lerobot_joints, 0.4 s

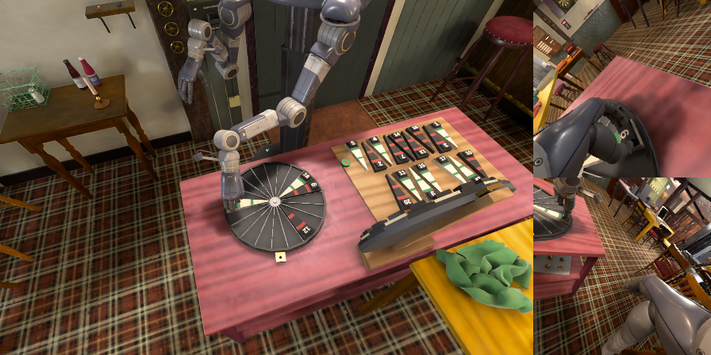R joints 91 21 -69 142 31 -107 4, 335 -268 184, 0 0 -100, 100 0 0, 96, tips 15 -12 123, 21 106 124, 4 106 125, -13 107 122, -28 104 102. L joints -20 45 1 52 -31 -76 56, 649 99 45, -1 0 -100, -82 -57 0, 26, tips 16 -26 124, 24 -67 125, 6 -67 125, -10 -43 56, -22 -42 51. Torso joints 601. Base. Camera 994 475 887, -49 -31 -82, -50 86 -3
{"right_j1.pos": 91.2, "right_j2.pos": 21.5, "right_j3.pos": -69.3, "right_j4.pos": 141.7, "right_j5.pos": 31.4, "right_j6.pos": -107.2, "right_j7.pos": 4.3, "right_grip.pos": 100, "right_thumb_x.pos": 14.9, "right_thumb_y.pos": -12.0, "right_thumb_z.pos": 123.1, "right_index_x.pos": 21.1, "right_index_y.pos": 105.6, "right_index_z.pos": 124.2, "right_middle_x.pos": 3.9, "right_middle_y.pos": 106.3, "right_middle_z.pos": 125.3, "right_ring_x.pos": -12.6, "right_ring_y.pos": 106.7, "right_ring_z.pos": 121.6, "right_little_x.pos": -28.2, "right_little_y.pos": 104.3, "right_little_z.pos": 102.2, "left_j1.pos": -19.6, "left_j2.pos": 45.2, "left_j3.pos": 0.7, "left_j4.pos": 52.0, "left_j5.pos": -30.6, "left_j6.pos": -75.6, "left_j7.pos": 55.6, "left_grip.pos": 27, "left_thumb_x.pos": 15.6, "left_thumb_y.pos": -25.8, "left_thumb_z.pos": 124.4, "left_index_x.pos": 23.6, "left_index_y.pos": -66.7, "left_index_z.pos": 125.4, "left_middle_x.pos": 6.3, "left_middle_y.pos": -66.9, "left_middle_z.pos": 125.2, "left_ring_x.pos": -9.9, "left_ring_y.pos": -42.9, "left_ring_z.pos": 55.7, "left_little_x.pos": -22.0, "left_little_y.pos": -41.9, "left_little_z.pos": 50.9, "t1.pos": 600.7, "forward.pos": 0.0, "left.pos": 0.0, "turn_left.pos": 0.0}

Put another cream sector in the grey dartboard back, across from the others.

{"right_j1.pos": 91.3, "right_j2.pos": 21.5, "right_j3.pos": -69.3, "right_j4.pos": 141.7, "right_j5.pos": 31.4, "right_j6.pos": -107.2, "right_j7.pos": 4.3, "right_grip.pos": 100, "right_thumb_x.pos": 14.9, "right_thumb_y.pos": -12.0, "right_thumb_z.pos": 123.1, "right_index_x.pos": 21.1, "right_index_y.pos": 105.6, "right_index_z.pos": 124.3, "right_middle_x.pos": 3.9, "right_middle_y.pos": 106.3, "right_middle_z.pos": 125.3, "right_ring_x.pos": -12.6, "right_ring_y.pos": 106.7, "right_ring_z.pos": 121.6, "right_little_x.pos": -28.2, "right_little_y.pos": 104.3, "right_little_z.pos": 102.2, "left_j1.pos": -19.5, "left_j2.pos": 45.3, "left_j3.pos": 0.7, "left_j4.pos": 52.5, "left_j5.pos": -30.7, "left_j6.pos": -76.0, "left_j7.pos": 55.3, "left_grip.pos": 34, "left_thumb_x.pos": 15.9, "left_thumb_y.pos": -21.8, "left_thumb_z.pos": 124.6, "left_index_x.pos": 23.6, "left_index_y.pos": -70.8, "left_index_z.pos": 125.4, "left_middle_x.pos": 6.4, "left_middle_y.pos": -70.9, "left_middle_z.pos": 125.4, "left_ring_x.pos": -10.0, "left_ring_y.pos": -42.3, "left_ring_z.pos": 55.9, "left_little_x.pos": -21.4, "left_little_y.pos": -41.5, "left_little_z.pos": 51.7, "t1.pos": 600.7, "forward.pos": -0.1, "left.pos": 0.1, "turn_left.pos": 0.0}
